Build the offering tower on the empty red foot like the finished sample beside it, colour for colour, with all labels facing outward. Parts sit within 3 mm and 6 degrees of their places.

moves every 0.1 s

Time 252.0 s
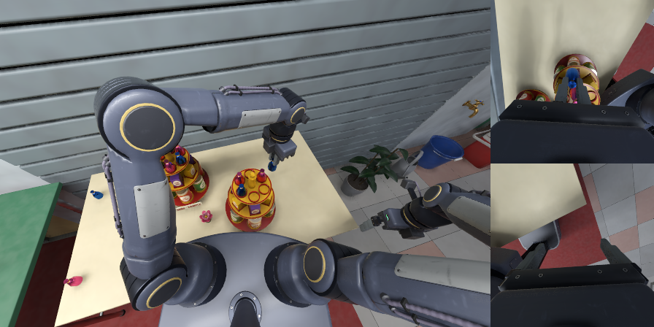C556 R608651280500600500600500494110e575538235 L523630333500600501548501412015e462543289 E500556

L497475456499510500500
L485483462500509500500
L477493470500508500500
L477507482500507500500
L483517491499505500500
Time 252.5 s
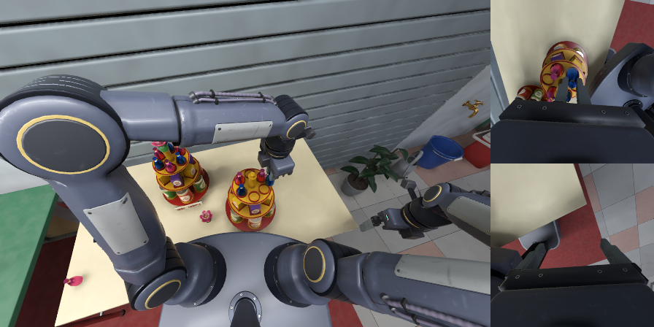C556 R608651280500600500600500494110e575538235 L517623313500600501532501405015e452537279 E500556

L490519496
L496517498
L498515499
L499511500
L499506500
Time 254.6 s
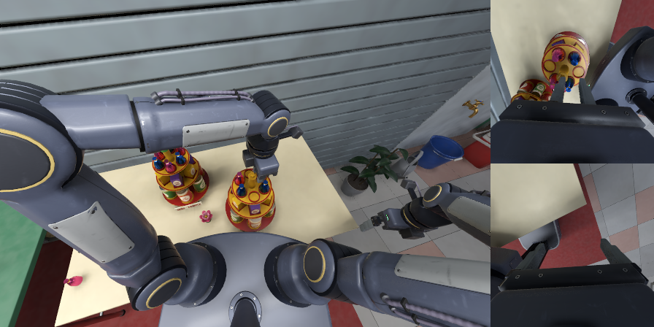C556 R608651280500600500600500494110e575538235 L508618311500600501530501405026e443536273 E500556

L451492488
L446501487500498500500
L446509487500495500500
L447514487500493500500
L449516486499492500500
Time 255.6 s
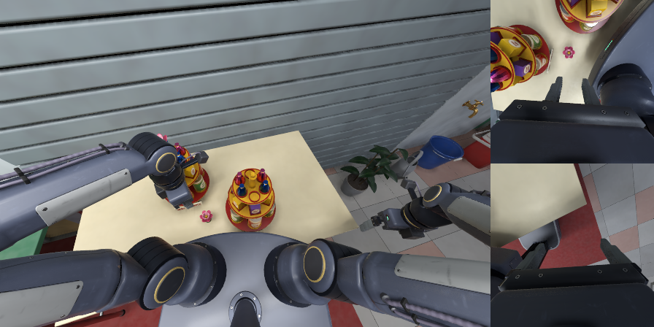C556 R608650280500600500600500494110e575538235 L452631295501600500552500414038e414541236 E500556

L452521483500492501500
L452520482500491501500
L451520480500491501500e500512466
L452520479500492501500
L452520478500492501500
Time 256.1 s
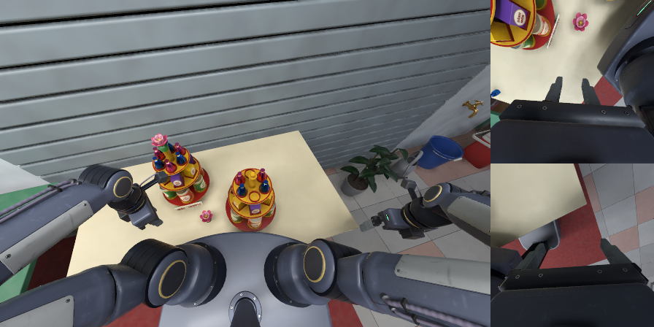C556 R608650280500600500600500494110e575538235 L426642284501600500564500423038e414547217 E500556

L452519477500491501500
L452519477500491501500
L452519478500491501500
L451519478500491501500
L451518478500491501500e500495509
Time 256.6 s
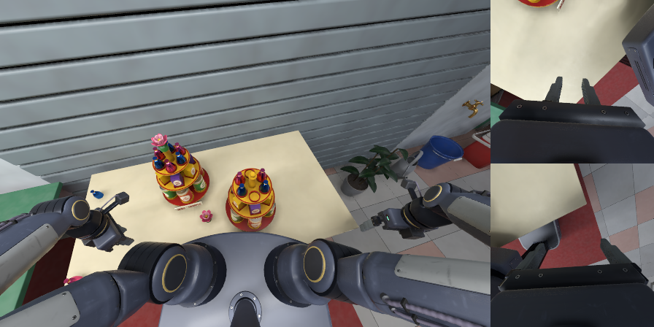C556 R608650280500600500600500494110e575538235 L402653271501600501576500435038e420547212 E500556

L450519477499491502500e494495514
L450519478499492502500
L450518479500492501500
L449518478500491501500e477508508
L450518479499491502500e473516498
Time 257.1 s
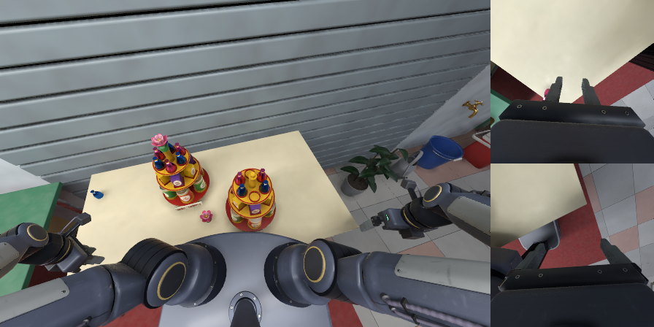C556 R608650280500600500600500494110e575538235 L376664259501600501586500448038e412548217 E500556

L450519479499491502500e471523490
L450520479500491501500e470528487
L451521479500491501500e472530486
L452523479499491501500
L456523481499492501500
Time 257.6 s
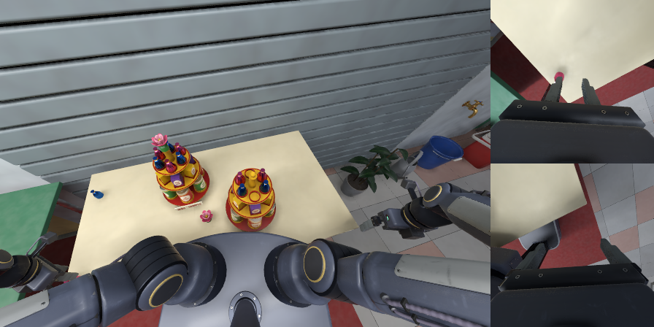C556 R608650280500600500600500494110e576538235 L351676247501600501593500463038e397563210 E500556

L460522483499493501500
L471519488499495501500
L482515493500497501500
L492509497500498501500
hold
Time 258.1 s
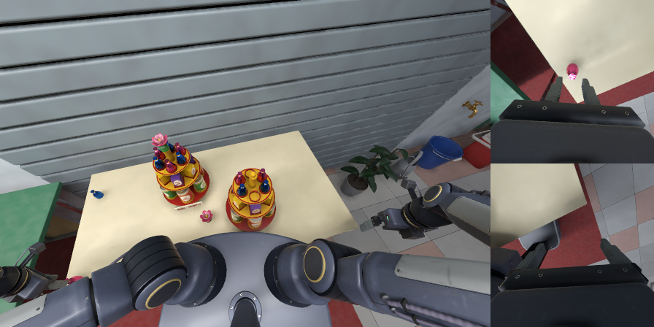C556 R609650281500600500600500494110e576538235 L341684242500600500595500469038e389575207 E500556

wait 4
L501499501
hold
L501499501
hold
hold
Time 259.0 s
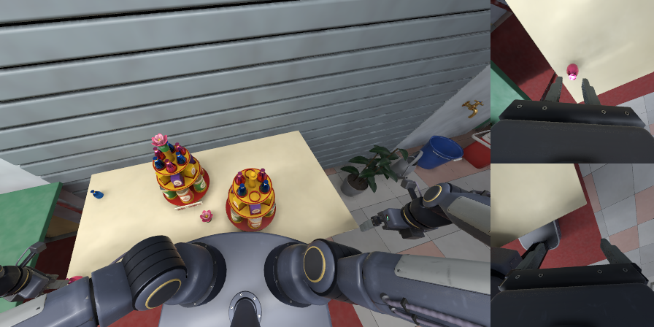C556 R609650281500600500600500494110e576538235 L341684243500600500595500469038e389575207 E500556

L501503500
L501507500
L501513501
L500516501
L501514501
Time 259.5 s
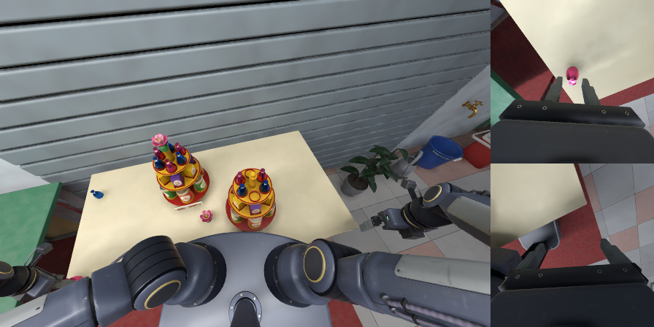C556 R609650280500600500600500494110e576538235 L341690243500600500595500469038e387578207 E500556

L501509500
hold
hold
L500500500500500500474
hold
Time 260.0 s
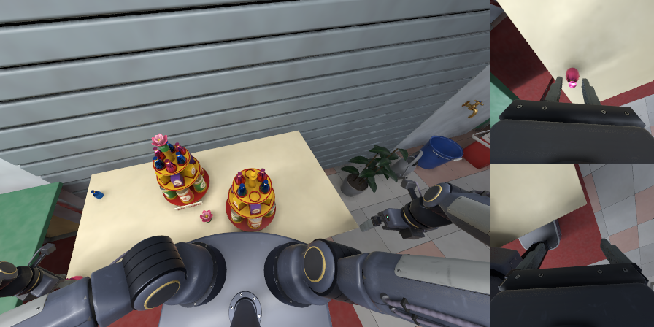C556 R609650281500600500600500494110e576538235 L341692243500600500595500469038e386580207 E500556

hold
hold
hold
hold
hold
hold
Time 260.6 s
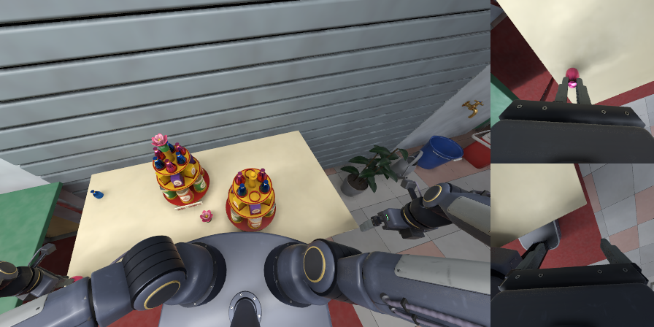C556 R609650281500600500600500494110e576538235 L341692243500600500595500469015e386580207 E500556

L501493500
L501486500
L501476501
L500470501
L500473500
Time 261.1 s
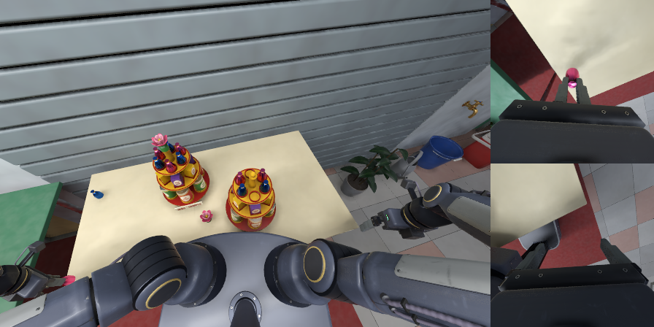C556 R609650280500600500600500494110e576538235 L341681243500600500595500469015e389574207 E500556

L501481500
L501491500
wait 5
L500500500
hold
hold
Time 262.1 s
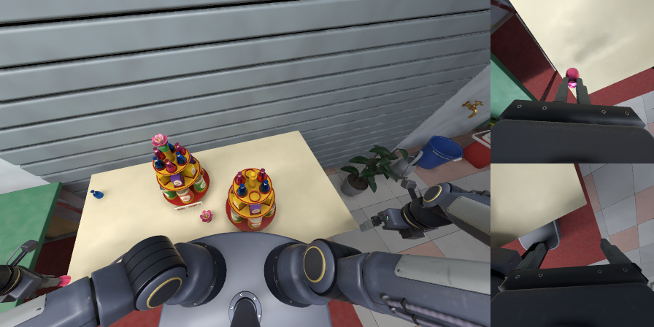C556 R609650281500600500600500494110e576538235 L341678243500600500595500469015e391572207 E500556

hold
L503495502
L507489504e506487506
L517482509499500500500e512478510
L526477514
L535474519
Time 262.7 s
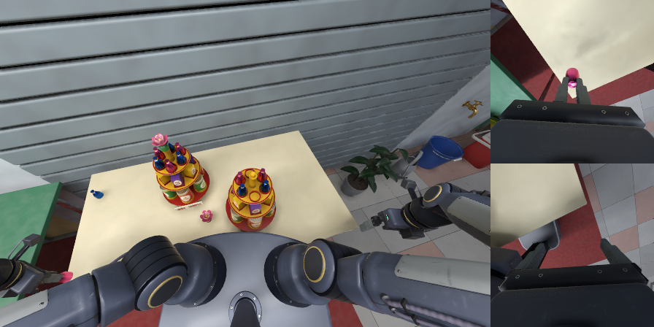C556 R609650281500600500600500494110e576538235 L346673246500600500595500469015e396563211 E500556

L540473522
L543474523
L543476523
L543477522
L542479522
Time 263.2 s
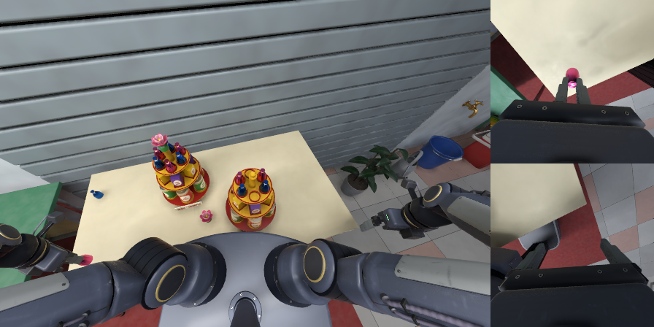C556 R608650280500600500600500494110e575538235 L369658259499600499595500469015e413545222 E500556

L544479522e527489494
L545478523e521499478
L544477522
L544477522
L544478521
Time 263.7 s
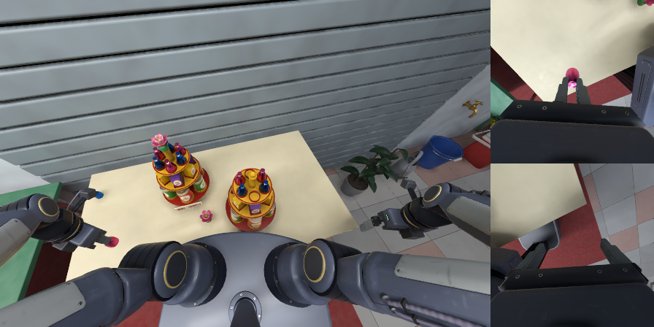C556 R608650280500600500600500494110e575538235 L393647271499600499595500469015e424544215 E500556

L545478521
L545478520
L545478520
L547477519
L547477517
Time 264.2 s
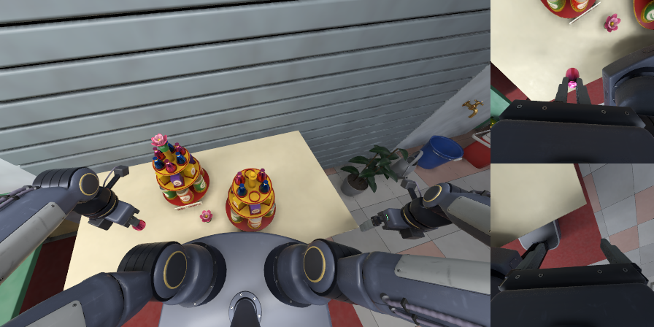C556 R608650280500600500600500494110e575538235 L417635281499600499595500469015e423546211 E500556

L549478516
L549478515
L549478513
L549479512
L550479512e488493530
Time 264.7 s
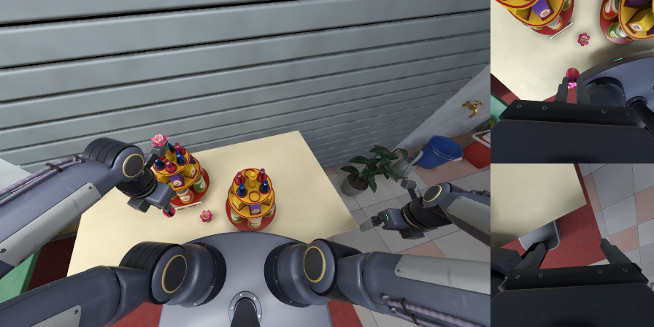C556 R608650280500600500600500494110e575538235 L443624289499600499595501469015e418544219 E500556

L550478512
L549479512
L550479512
L551481512
L552482513
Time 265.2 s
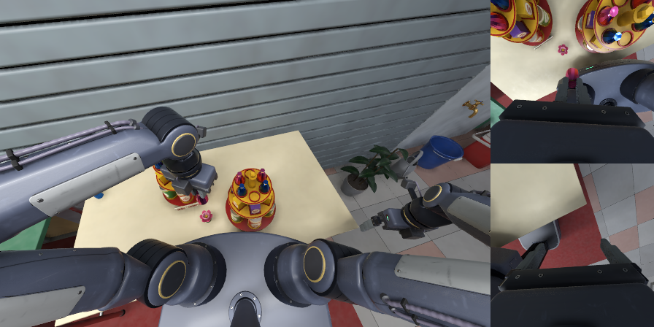C556 R608650280500600500600500494110e575538235 L470614295499600499595501469015e418538241 E500556

L552485513
L551490513
L551498513
L549507512
L539519509
